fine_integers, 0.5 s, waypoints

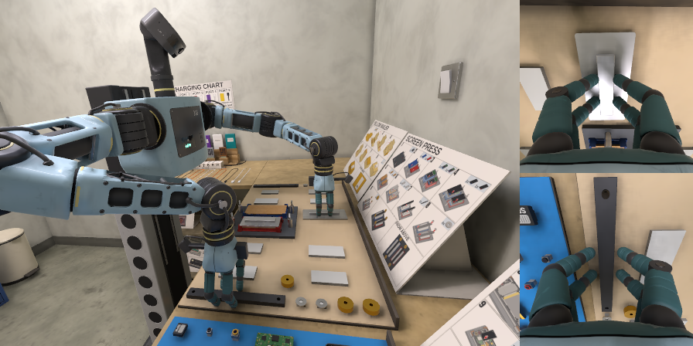R 316 -337 24, 0 0 -100, 0 100 0, 28, tips 19 -22 131, 19 22 131, -19 22 131, -19 -22 131. L 537 50 28, 0 0 -100, 0 -100 0, 18, tips 19 16 131, 19 -18 132, -19 -17 131, -19 17 131. Base. Camera 494 -720 410, -21 93 -29, 98 19 -9
31593,-33669,2386,-23,-31391,-1,2847,1856,-2226,13093,1857,2242,13104,-1857,2227,13099,-1857,-2210,13084,53730,5025,2822,-31401,26,-49,1789,1859,1634,13150,1857,-1775,13158,-1857,-1682,13140,-1857,1738,13129,0,0,0

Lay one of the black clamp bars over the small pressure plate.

31659,-33701,2258,-23,-31405,16,2857,1856,-2162,13091,1857,2179,13095,-1857,2164,13090,-1857,-2188,13079,53723,5034,5631,-31392,28,-30,202,1859,729,12768,1857,-353,12584,-1857,-422,12574,-1857,430,12563,-1,4,0
